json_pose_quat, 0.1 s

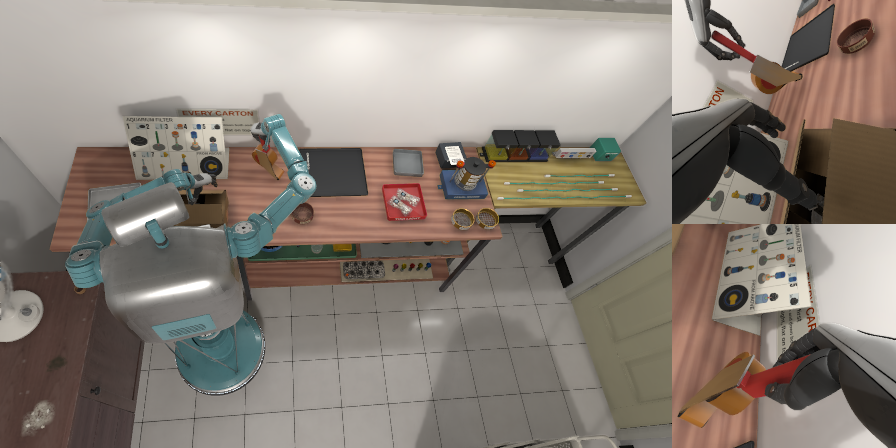R 594 -390 276, 13 -24 -96, 75 66 -6, 17, tips 17 30 124, 22 61 125, 5 63 124. L 431 -109 199, 9 6 -99, -58 82 0, 91, tips 15 6 125, 21 -100 126, 4 -100 125. Base. Camera -626 -245 1734, 45 -21 -87, -25 -96 10
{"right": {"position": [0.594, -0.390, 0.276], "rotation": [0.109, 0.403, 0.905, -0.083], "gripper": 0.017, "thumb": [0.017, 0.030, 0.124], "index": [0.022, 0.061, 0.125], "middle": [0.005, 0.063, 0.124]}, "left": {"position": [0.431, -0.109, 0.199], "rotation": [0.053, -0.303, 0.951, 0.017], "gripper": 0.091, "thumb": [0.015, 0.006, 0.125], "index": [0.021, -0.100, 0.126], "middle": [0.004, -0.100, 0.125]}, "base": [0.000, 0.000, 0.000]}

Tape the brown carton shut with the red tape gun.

{"right": {"gripper": 0.002, "thumb": [0.017, 0.055, 0.115], "index": [0.021, 0.045, 0.119], "middle": [0.005, 0.053, 0.120]}, "left": {"position": [0.432, -0.110, 0.199], "rotation": [0.053, -0.303, 0.952, 0.016]}, "base": [0.000, 0.037, -0.057]}
